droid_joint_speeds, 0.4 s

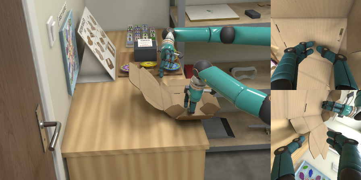R joints 92 63 -43 54 139 -75 -103, 687 -207 94, 17 91 -38, -37 41 83, 59, tips 0 -39 145, 12 37 146, -12 37 147. L joints 111 49 -65 85 92 -73 -33, 609 9 20, 13 -38 -92, 7 93 -37, 6, tips 0 10 143, 12 -14 146, -12 -14 146. Torso joints 315. Base. Camera 821 1253 801, 0 -88 -48, -100 2 -4

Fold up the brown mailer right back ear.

[0.04, -0.12, 0.03, -0.31, 0.04, -0.17, -0.18, 0.53, 0.000, 0.000, 0.000, 0.000, 0.000, 0.000, 0.000, 0.000, 0.000, -0.02, -0.01, -0.01, -0.01, -0.02, 0.02, 0.00, 0.86, 0.000, 0.017, 0.006, 0.000, -0.003, 0.001, 0.000, -0.003, 0.001, 0.000, 0.000, 0.000, 0.000]
